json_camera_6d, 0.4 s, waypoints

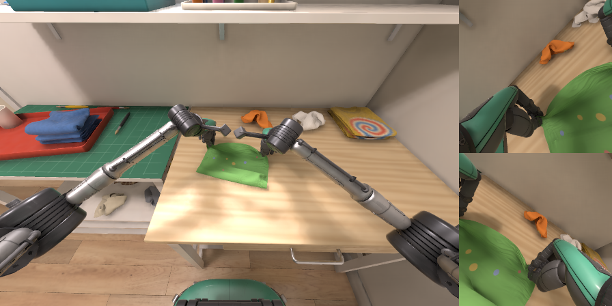R 126 -5 559, 0 60 80, 18 -79 59, 0, tips 16 36 124, 21 48 125, 3 45 124, -13 47 121, -28 49 109. L -74 -42 596, 0 60 80, -24 78 -58, 0, tips 15 -38 124, 22 -49 125, 6 -48 125, -13 -47 121, -27 -49 109. Base. Head 0 36. Camera 457, 0 -68 -73
{"right": {"position": [0.126, -0.005, 0.559], "rotation": [-0.984, -0.141, 0.109, 0.178, -0.791, 0.585], "gripper": 0.000, "thumb": [0.016, 0.036, 0.124], "index": [0.021, 0.048, 0.125], "middle": [0.003, 0.045, 0.124], "ring": [-0.013, 0.047, 0.121], "little": [-0.028, 0.049, 0.109]}, "left": {"position": [-0.074, -0.042, 0.596], "rotation": [0.970, 0.197, -0.145, -0.245, 0.776, -0.581], "gripper": 0.000, "thumb": [0.015, -0.038, 0.124], "index": [0.022, -0.049, 0.125], "middle": [0.006, -0.048, 0.125], "ring": [-0.013, -0.047, 0.121], "little": [-0.027, -0.049, 0.109]}, "base": [0.000, 0.000, 0.000], "head": [0.001, 0.628]}

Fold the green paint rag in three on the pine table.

{"right": {"position": [0.126, -0.002, 0.545], "rotation": [-0.984, -0.149, 0.098, 0.179, -0.829, 0.530], "gripper": 0.000, "thumb": [0.019, 0.065, 0.110], "index": [0.019, 0.031, 0.117], "middle": [0.005, 0.038, 0.120], "ring": [-0.013, 0.047, 0.121], "little": [-0.028, 0.049, 0.109]}, "left": {"position": [-0.077, -0.039, 0.583], "rotation": [0.969, 0.206, -0.133, -0.245, 0.809, -0.534], "gripper": 0.000, "thumb": [0.018, -0.067, 0.110], "index": [0.019, -0.031, 0.117], "middle": [0.005, -0.040, 0.121], "ring": [-0.013, -0.047, 0.121], "little": [-0.027, -0.049, 0.109]}, "base": [0.000, 0.000, 0.000], "head": [0.001, 0.627]}
